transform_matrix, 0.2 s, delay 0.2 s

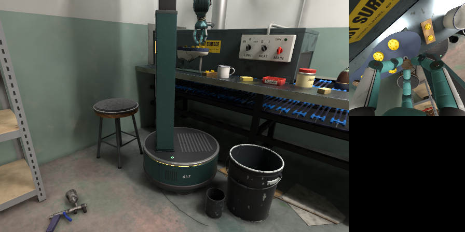R 166 336 909, 0 0 -100, -41 -91 0, 22, tips 0 -19 152, 17 10 152, -17 10 151. Base. Camera -197 -1219 910, 11 93 -35, 99 -11 3
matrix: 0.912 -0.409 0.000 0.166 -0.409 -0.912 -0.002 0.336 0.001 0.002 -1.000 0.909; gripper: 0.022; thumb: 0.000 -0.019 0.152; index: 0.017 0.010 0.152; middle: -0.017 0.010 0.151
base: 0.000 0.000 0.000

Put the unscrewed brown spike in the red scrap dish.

matrix: 0.777 -0.629 -0.024 0.209 -0.629 -0.778 0.009 0.276 -0.025 0.008 -1.000 0.937; gripper: 0.008; thumb: 0.000 -0.013 0.149; index: 0.008 0.005 0.147; middle: -0.008 0.005 0.147
